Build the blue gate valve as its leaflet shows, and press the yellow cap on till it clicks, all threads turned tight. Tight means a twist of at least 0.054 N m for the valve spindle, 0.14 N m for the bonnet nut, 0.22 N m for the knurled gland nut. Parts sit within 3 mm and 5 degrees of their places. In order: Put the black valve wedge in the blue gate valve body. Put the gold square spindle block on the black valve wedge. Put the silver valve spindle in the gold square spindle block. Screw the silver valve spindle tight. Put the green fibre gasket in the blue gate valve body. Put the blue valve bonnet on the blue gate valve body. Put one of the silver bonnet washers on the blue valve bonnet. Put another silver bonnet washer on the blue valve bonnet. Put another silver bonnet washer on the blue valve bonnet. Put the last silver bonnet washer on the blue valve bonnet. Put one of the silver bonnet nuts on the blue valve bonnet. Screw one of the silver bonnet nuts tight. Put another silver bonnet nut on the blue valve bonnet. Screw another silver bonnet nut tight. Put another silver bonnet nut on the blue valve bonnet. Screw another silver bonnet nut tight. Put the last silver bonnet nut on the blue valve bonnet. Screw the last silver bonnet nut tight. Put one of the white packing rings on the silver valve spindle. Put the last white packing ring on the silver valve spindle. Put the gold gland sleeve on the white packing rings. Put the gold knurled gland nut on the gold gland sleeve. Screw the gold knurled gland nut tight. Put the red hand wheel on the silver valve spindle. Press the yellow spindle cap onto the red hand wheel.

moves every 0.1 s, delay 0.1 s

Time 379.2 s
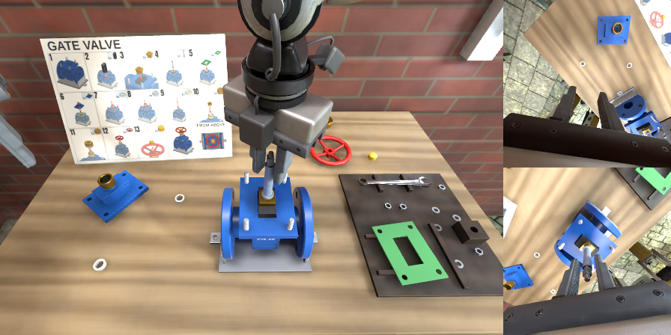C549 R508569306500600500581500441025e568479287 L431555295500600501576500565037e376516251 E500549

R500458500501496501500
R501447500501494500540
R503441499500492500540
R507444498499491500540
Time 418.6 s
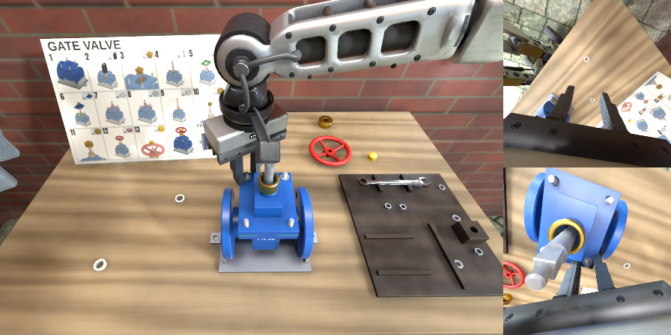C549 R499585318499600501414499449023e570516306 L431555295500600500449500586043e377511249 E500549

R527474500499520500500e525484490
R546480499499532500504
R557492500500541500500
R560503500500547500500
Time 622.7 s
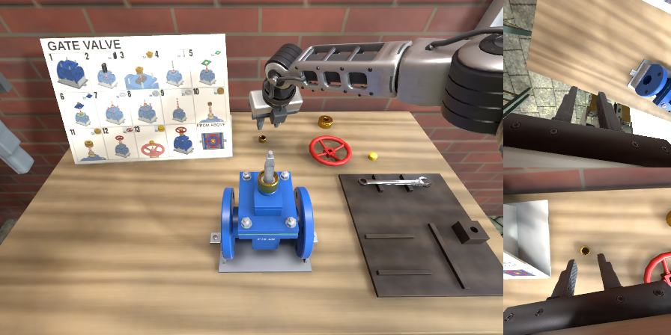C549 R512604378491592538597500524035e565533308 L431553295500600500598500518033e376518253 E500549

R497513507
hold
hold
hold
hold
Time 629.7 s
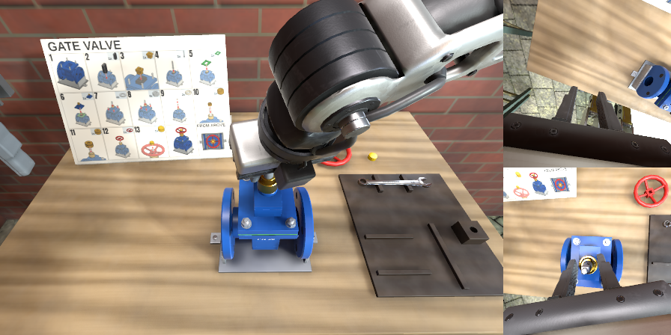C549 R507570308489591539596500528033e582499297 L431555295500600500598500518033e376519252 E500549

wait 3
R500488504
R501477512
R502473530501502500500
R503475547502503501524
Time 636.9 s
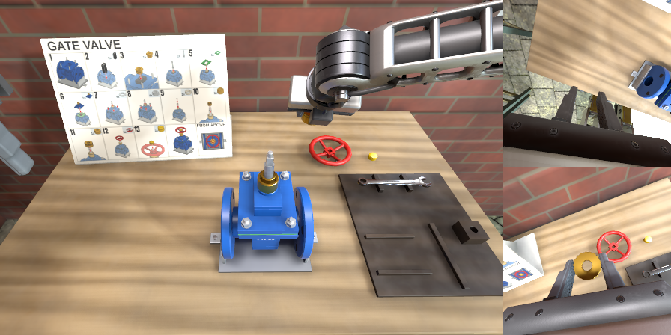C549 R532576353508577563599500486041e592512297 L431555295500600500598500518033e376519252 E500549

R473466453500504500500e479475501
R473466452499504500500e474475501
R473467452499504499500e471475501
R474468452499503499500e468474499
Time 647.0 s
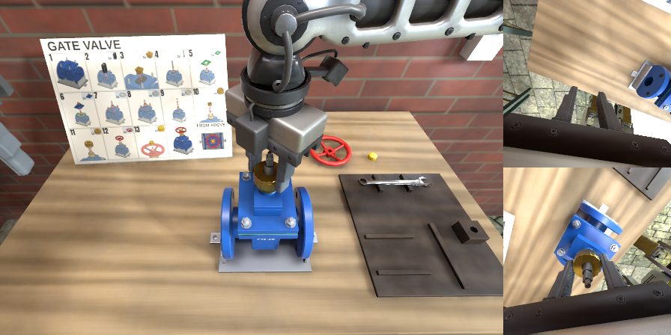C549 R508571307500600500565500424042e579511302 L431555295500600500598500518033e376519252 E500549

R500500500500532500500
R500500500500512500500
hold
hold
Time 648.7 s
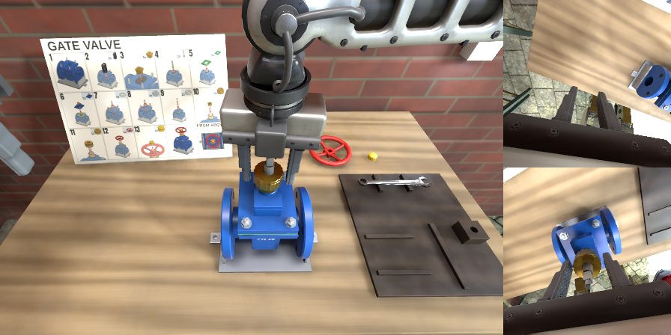C549 R507571307500600500600500500052e579514303 L431555295500600500598500518033e376519252 E500549

R500500500500445500500
R500500500500445500500
R500500500500445500500
R500500500500445500500
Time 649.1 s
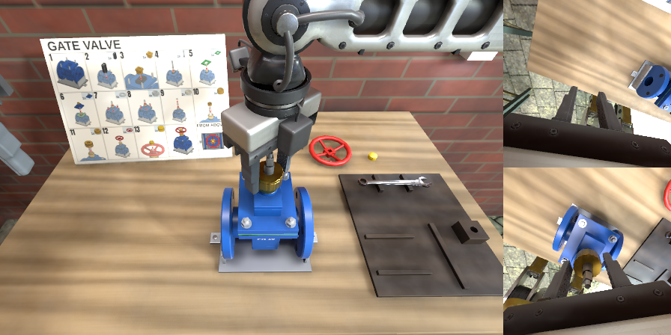C549 R508571307500600500568500573052e580518304 L431555295500600500598500518033e376519252 E500549

R500500500500444500500e499504501
R500500500500444500500
R500500500500445500500
R500500500500445500500
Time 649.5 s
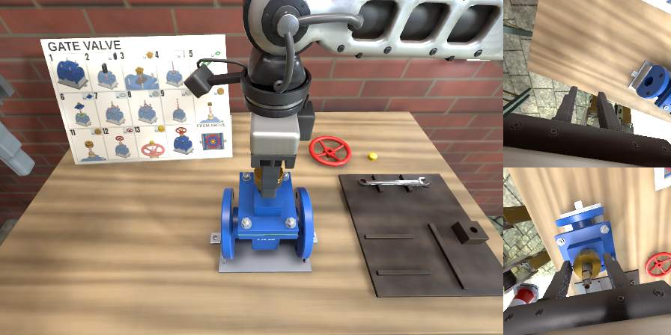C549 R508571307500600500502500600052e579520304 L431555295500600500598500518033e376519252 E500549

R500500500500444500500
R500499500500444500500
R500500500500445500500
R500500500500445500500e500502500
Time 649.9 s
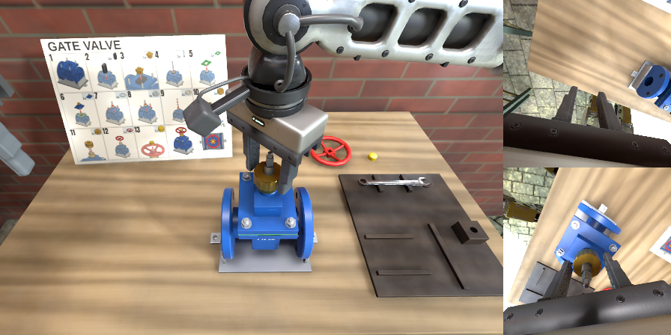C549 R508571307500600500421500562052e579523305 L431555295500600500598500518033e376519252 E500549

R500500500500445500500
R500499500500448500500
R500500500500467500500
hold
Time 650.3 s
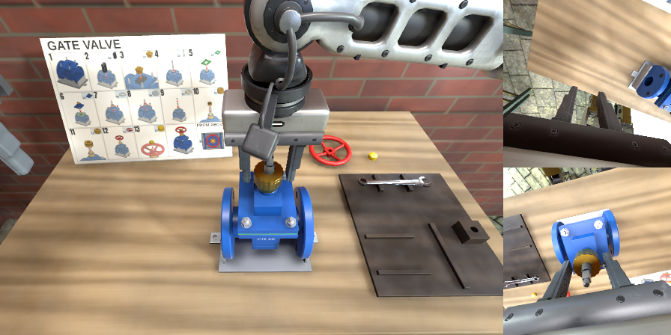C549 R508571307500600500400500497052e579524305 L431554295500600500598500518033e376519252 E500549

hold
R500500500500500500485
hold
hold
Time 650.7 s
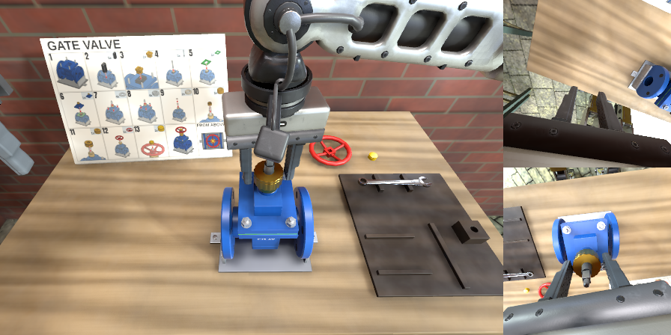C549 R508571307500600500401500486042e579524305 L431554295500600500598500518033e376519252 E500549

hold
R499500500500504500500
R499500500500523500500
R499500500500544500500
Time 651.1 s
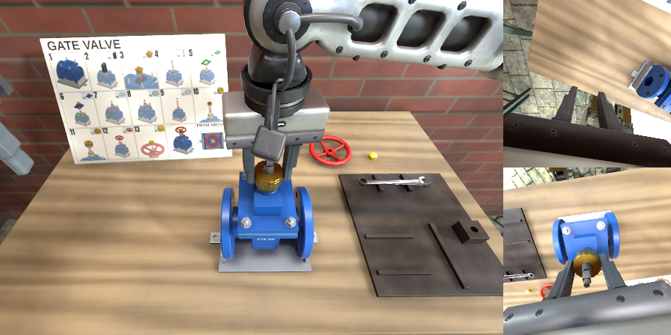C549 R508571307500600500400500492042e579524305 L431554295500600500598500518033e376519252 E500549

R499500500500554500500
R500500500500555500500
R499500500500555500500e502492499
R499500500500555500500
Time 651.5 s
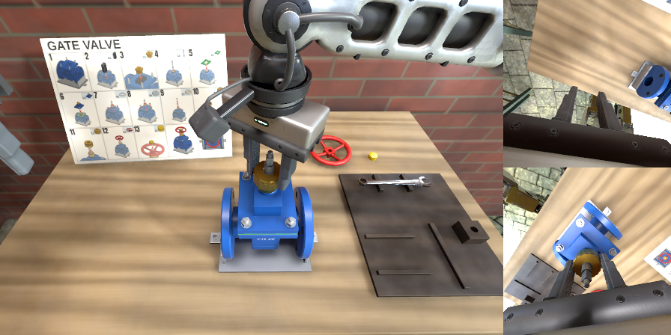C549 R508571307500600500424500565042e579523305 L431554295500600500598500518033e376519252 E500549

R499500500500556500500
R499500500500556500500
R499500500500555500500
R500500500500555500500
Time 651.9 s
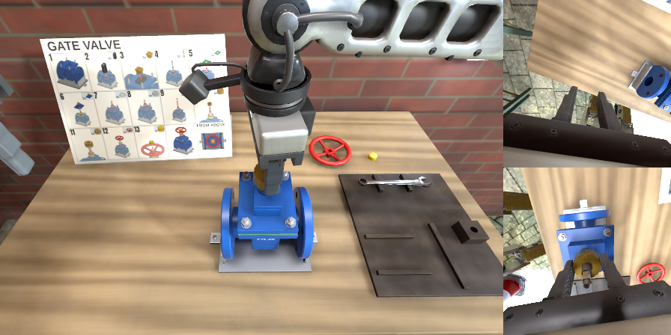C549 R508571307500600500496500600042e579520304 L430555295500600500598500518033e376519252 E500549

R499500500500556500500
R499500500500556500500
R499500500500555500500e502490498
R499500500500555500500
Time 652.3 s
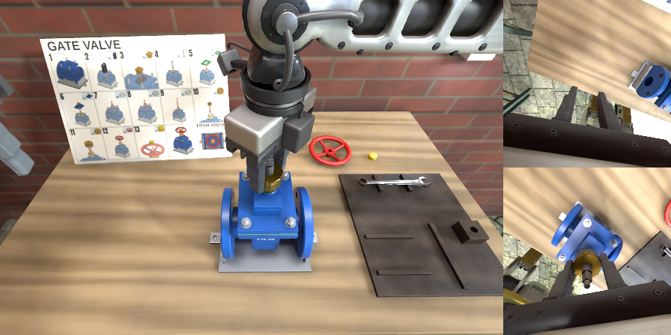C549 R508571307500600500570500571042e579518304 L430555295500600500598500518033e376519252 E500549

R499500500500556500500
R499500500500556500500
R499500500500555500500
R499500500500555500500
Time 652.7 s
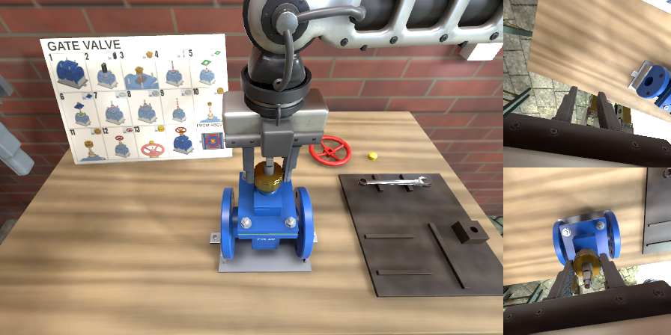C549 R508571307500600500600500497042e579515303 L430555295500600500598500518033e376519252 E500549

R499500500500555500500
R499500500500555500500
R499500500500556500500
R499500500500552500500
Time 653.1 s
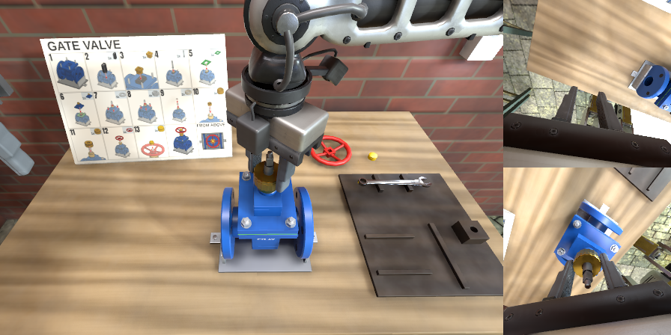C549 R508571307500600500566500425042e580512302 L430555295500600500598500518033e376519252 E500549

R499500500500533500500
hold
hold
hold
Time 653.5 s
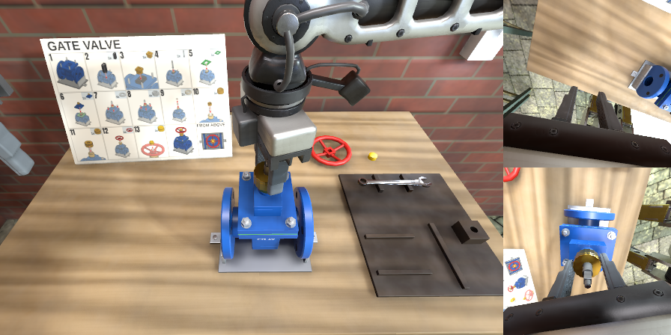C549 R508571307500600500532500405042e579510302 L431555295500600500598500518033e376519252 E500549

R499500500500500500510
hold
hold
hold
R501500500500487500500
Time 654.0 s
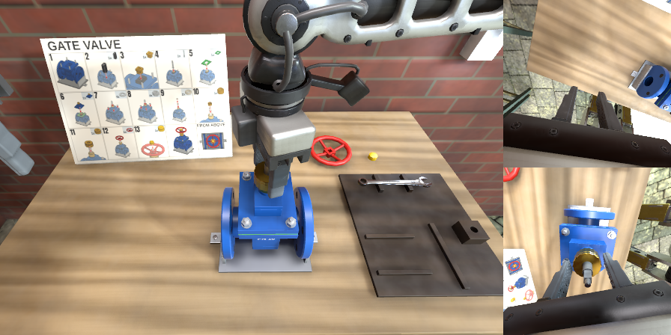C549 R507571307500600500531500405052e579510302 L431555295500600500598500518033e376519252 E500549

R500500500500465500500
R500500500500450500500e499506502
R500500500500446500500
R500500500500445500500
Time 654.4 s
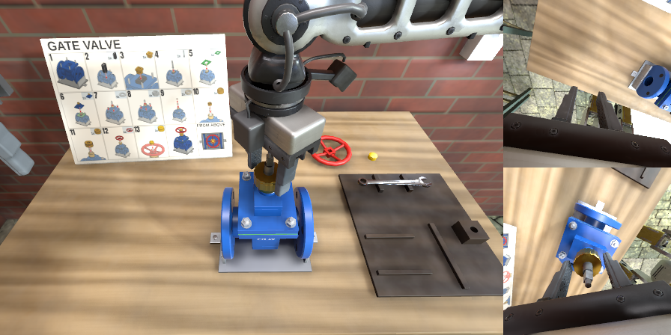C549 R507571307500600500568500427052e579512302 L431555295500600500598500518033e376519252 E500549

R501500500501444500500
R500500500501444500500
R500500500500445500500
R500501500500445500500
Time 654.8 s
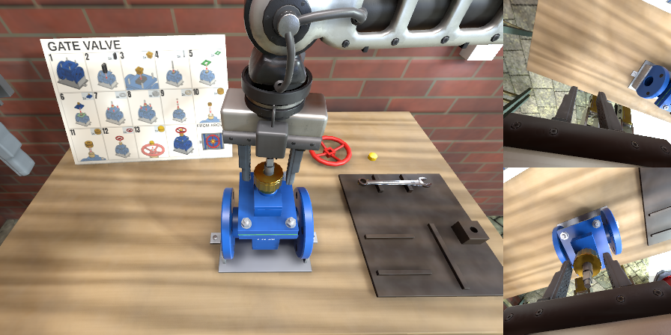C549 R508571307500600500600500490052e580515303 L431555295500600500598500518033e376519252 E500549

R500500500500445500500e499505501
R500500500500445500500
R500500500500444500500
R500500500500444500500
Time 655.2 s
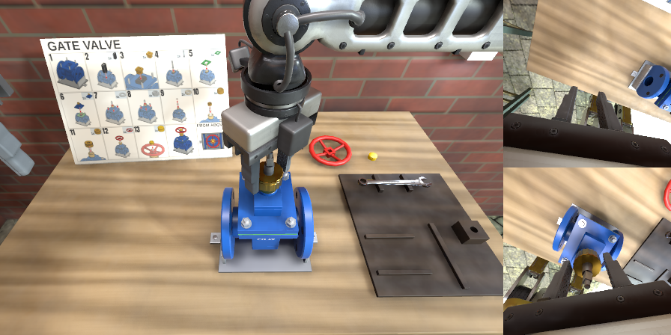C549 R507571307500600500568500573052e580518304 L431555295500600500598500518033e376519252 E500549

R500500500500445500500
R500500500500445500500
R500500500500445500500e501502500
R500500500500444500500
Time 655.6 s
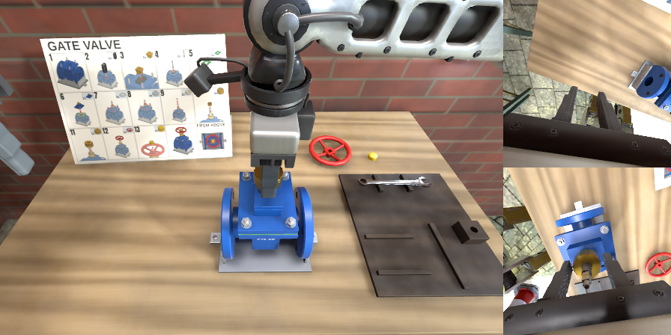C549 R508571307500600500492500600052e579521304 L431555295500600500598500518033e376519252 E500549

R500500500500444500500
R500500500500445500500
R500500500500445500500
R500500500500445500500
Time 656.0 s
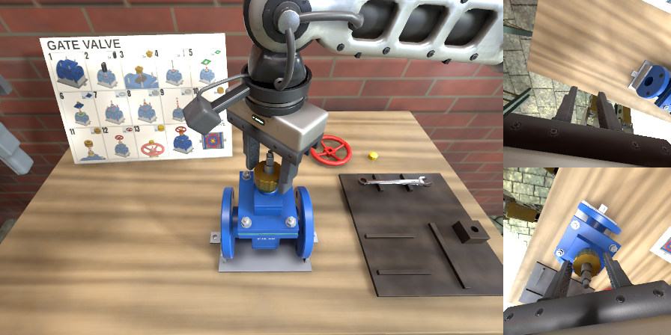C549 R508571307500600500422500562052e579522305 L431554295500600500598500518033e376519252 E500549

R500500500500445500500
R500500500500457500500
R500500500500478500500
hold
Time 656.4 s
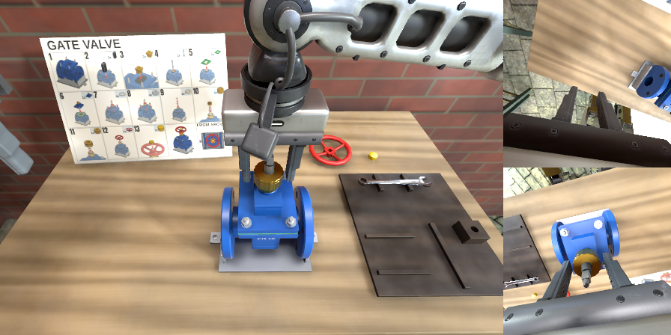C549 R508571307500600500400500497052e579525305 L431554295500600500598500518033e376519252 E500549

hold
R500500500500501500485
hold
hold
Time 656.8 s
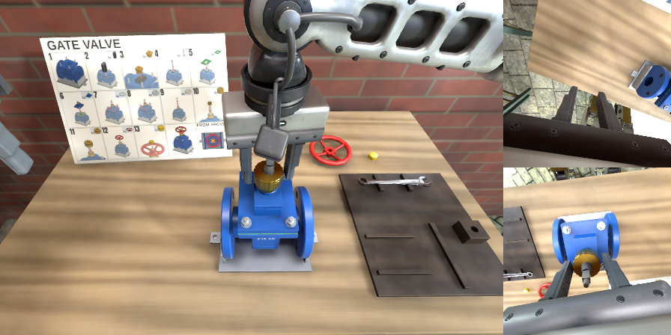C549 R508571307500600500401500486041e579525305 L431554295500600500598500518033e376519252 E500549

hold
R499500500500512500500
R499500500500534500500e502493499
R499500500500550500500
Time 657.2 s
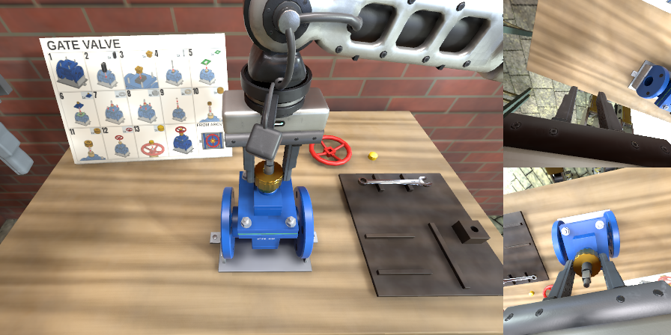C549 R508571307500600500400500500041e579525305 L430554295500600500598500518033e376519252 E500549

R499501500500555500500
R499501500500555500500
R499501500500556500500
R499501500500556500500
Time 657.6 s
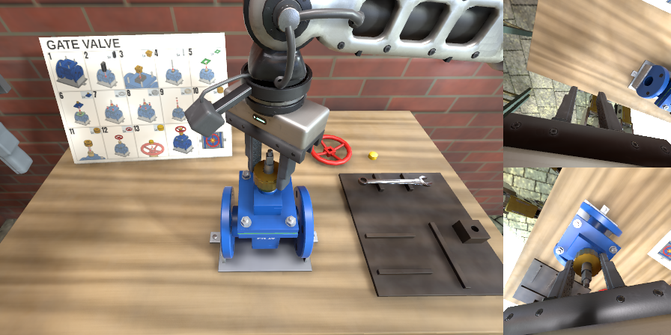C549 R508570307500600500431500572041e579522305 L430554295500600500598500518033e376518252 E500549

R499501500500555500500
R499501500500555500500
R499501500500556500500
R499501500500556500500
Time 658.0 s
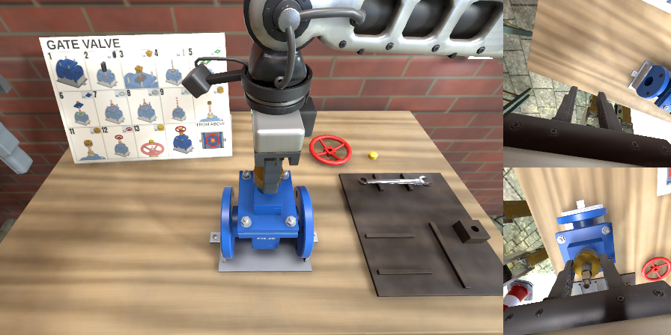C549 R508571307500600500506500600041e579520304 L431554295500600500598500518033e376518252 E500549

R499501500500556500500
R499501500500555500500e500491499
R499501500500555500500
R499501500500556500500
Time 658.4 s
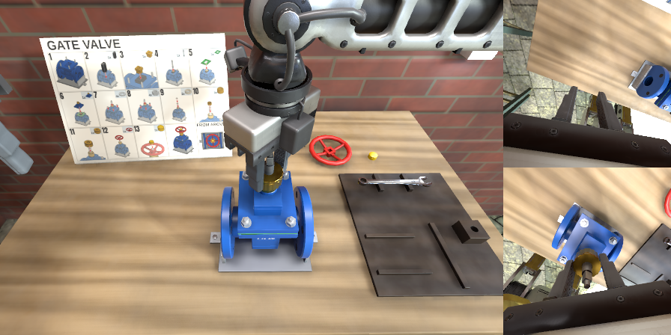C549 R508571307500600500577500564041e580518304 L430554295500600500598500518033e376519252 E500549

R499501500500556500500
R499501500500555500500
R499501500500555500500
R499501500500555500500
